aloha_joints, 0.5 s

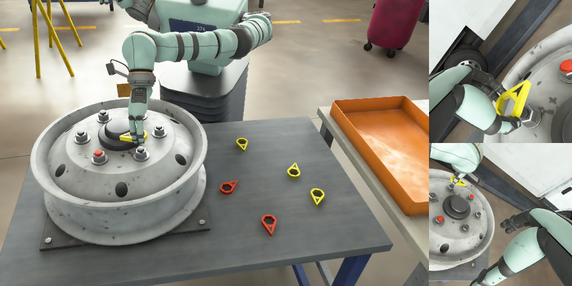R joints 149 66 -78 100 -117 119 -153, 451 -106 470, 0 0 -100, 100 0 0, 81, tips 13 -10 103, 18 89 104, 3 90 105. L joints 114 32 -77 48 97 -99 97, 731 101 250, 0 0 -100, -91 -42 0, 34, tips 13 -15 105, 18 -62 105, 4 -61 105. Torso joints 152. Base. Camera 1317 485 783, -74 -24 -63, -34 94 4
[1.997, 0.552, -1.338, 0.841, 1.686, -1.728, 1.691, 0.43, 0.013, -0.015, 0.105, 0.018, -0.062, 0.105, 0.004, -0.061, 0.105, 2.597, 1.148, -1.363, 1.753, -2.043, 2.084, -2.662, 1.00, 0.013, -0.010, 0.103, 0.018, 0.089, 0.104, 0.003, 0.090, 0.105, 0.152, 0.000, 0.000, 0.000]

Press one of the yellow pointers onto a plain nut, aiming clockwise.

[1.995, 0.545, -1.338, 0.826, 1.684, -1.721, 1.682, 0.24, 0.014, -0.025, 0.103, 0.018, -0.055, 0.104, 0.004, -0.058, 0.104, 2.592, 1.146, -1.365, 1.747, -2.044, 2.080, -2.664, 1.00, 0.013, -0.010, 0.103, 0.018, 0.089, 0.104, 0.003, 0.090, 0.105, 0.152, 0.000, 0.000, 0.000]
